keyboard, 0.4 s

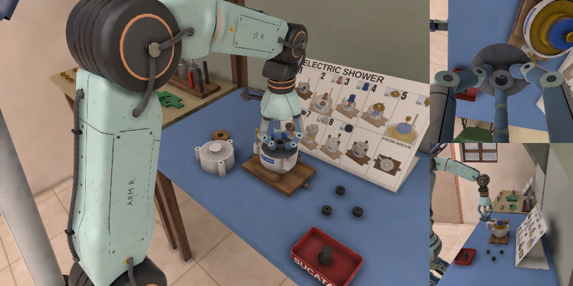R 114 451 579, 0 100 0, 88 0 48, 25, tips 0 -20 146, 18 10 147, -19 10 146. Camera 658, -6 60 80, 99 11 0

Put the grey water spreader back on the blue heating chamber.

> d15 r3 w86 e1 x14
